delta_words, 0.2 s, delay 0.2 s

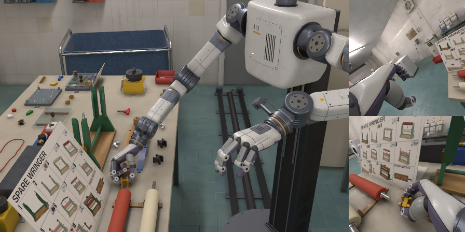R -195 860 1189, 13 71 -69, -98 0 -18, 23, tips 15 28 124, 24 66 125, 6 66 125, -9 40 59, -21 40 54. L 125 548 791, -42 86 -28, 73 50 47, 52, tips 15 -13 124, 24 -80 125, 7 -81 125, -10 -40 66, -22 -39 59. Base. Camera 882, -1 45 89, 100 2 0

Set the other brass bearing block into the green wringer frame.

R left 14 up 63 away 11 tipaway 2 cw 6 tipright 4 close 15t502518494i499492498m500491497r499501498l500501498 L right 0 open 1t500501500i500500500m500500500r500500500l500500500 B500500500
